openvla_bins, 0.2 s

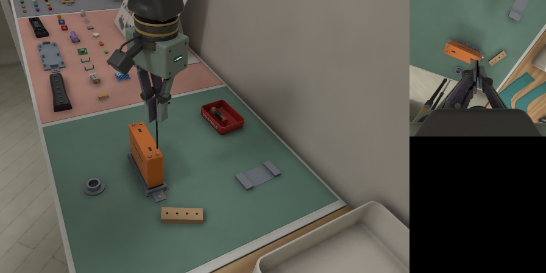R -82 -46 561, -8 74 67, 78 46 -42, 2. Base. Camera 551, 9 -74 -66

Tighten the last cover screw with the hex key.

122 123 131 136 66 73 0 128 128 128
